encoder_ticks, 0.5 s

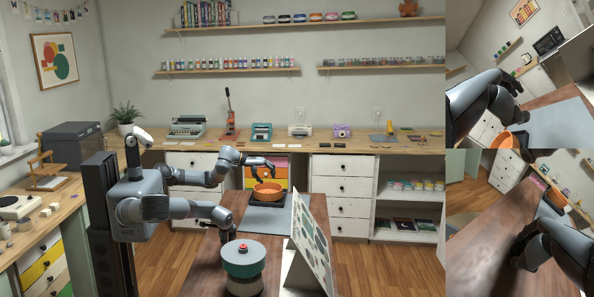R joints 111 70 -111 129 120 -28 -26, 446 -43 16, 0 0 -100, 8 100 0, 30, tips 17 22 124, 26 70 125, 6 68 125, -13 40 67. L joints 51 48 -28 122 19 -99 59, 618 184 244, 44 10 -89, -87 -20 -45, 44, tips 16 -17 123, 26 -77 125, 6 -77 125, -15 -77 121. Torso joints 542. Base. Camera 688 -1487 943, -15 94 -31, 99 15 -5
3307,2846,790,3518,3412,1729,1748,30,17,22,124,26,70,125,6,68,125,-13,40,67,2633,2589,1734,3434,2263,919,2715,44,16,-17,123,26,-77,125,6,-77,125,-15,-77,121,542,0,0,2048

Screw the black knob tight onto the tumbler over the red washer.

3314,2846,783,3517,3423,1732,1740,12,18,40,119,25,62,123,6,60,122,-13,40,63,2631,2589,1733,3436,2262,920,2716,44,16,-17,123,27,-77,125,6,-77,125,-15,-77,121,544,0,0,2048
